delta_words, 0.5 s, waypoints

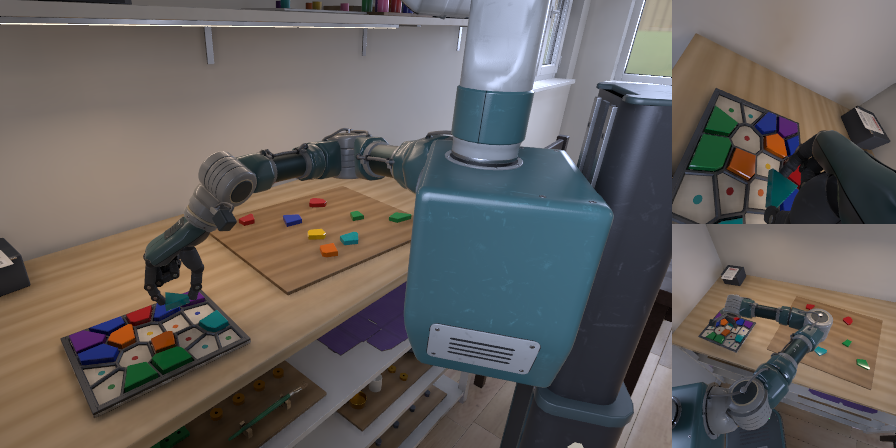R -263 432 622, 0 100 1, -94 0 -34, 21, tips 15 22 124, 15 71 125, 6 45 63, -10 43 56, -22 42 51. Base. Camera 503, 1 42 91, 100 -2 0

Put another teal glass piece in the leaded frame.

R left 68 down 12 near 95 ccw 17 close 15t500509498i501491498m500500500r500500500l500500500 B500500500
